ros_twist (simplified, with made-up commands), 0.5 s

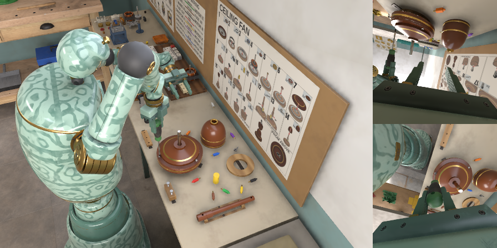R 310 -38 237, 0 -4 -100, 83 56 -2, 31. L 500 178 184, 10 -95 -30, 99 10 0, 55. Base. Camera 104 -901 1103, 25 67 -70, 93 -36 -1

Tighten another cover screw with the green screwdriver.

right_twist: {linear: {x: 0.000, y: 0.004, z: 0.002}, angular: {x: -0.01, y: 0.06, z: 1.92}}
right_gripper: {position: 0.021}
left_twist: {linear: {x: 0.000, y: 0.000, z: 0.000}, angular: {x: 0.00, y: 0.00, z: 0.00}}
left_gripper: {position: 0.055}
cmd_vel: {linear: {x: 0.000, y: 0.000}, angular: {z: 0.000}}
